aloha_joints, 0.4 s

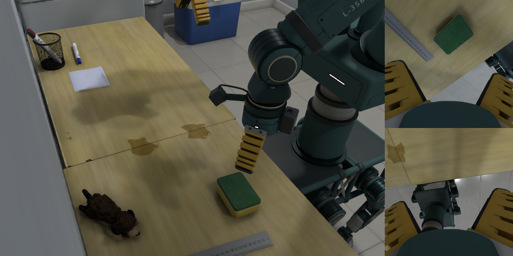R joints -17 23 -18 118 -20 41 16, 474 -194 995, 0 0 -100, 0 -100 0, 87. L joints 13 38 6 101 -35 45 -35, 557 260 922, 0 0 -100, -80 -60 0, 87. Torso joints 108. Camera 893 639 1381, -35 -68 -64, -90 44 3
[0.221, 0.655, 0.107, 1.761, -0.607, 0.779, -0.616, 1.00, -0.300, 0.405, -0.308, 2.067, -0.352, 0.724, 0.284, 1.00, 0.108]

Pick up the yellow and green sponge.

[0.261, 0.719, 0.150, 1.757, -0.689, 0.746, -0.847, 1.00, -0.300, 0.405, -0.308, 2.066, -0.352, 0.724, 0.284, 1.00, 0.108]
